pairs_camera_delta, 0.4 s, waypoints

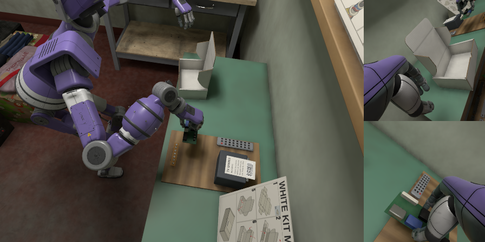R 39 21 955, -5 58 81, 99 11 -2, 28, tips 16 16 124, 14 74 126, 6 45 63, -10 42 56. L 10 -507 1258, 9 70 71, -67 -49 56, 21, tips 15 -29 124, 21 -64 125, 4 -65 125, -12 -65 122. Base. Camera 1674, 5 -58 -81

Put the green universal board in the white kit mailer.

R: position x=-15 y=-85 z=+59 rotation rx=+0.4 ry=-1.8 rz=-2.3 grip=-15 thumb thumb_x=+0 thumb_y=+24 thumb_z=-5 index index_x=+4 index_y=-27 index_z=-7 middle middle_x=+0 middle_y=+0 middle_z=-1 ring ring_x=+0 ring_y=+0 ring_z=+0 | L: position x=+0 y=-1 z=+0 rotation rx=-0.1 ry=+0.0 rz=+0.0 grip=-1 thumb thumb_x=+0 thumb_y=+0 thumb_z=+0 middle middle_x=+0 middle_y=-1 middle_z=+0 ring ring_x=+0 ring_y=+0 ring_z=+0 | base forward=+0 left=+0 turn_left=+0.0
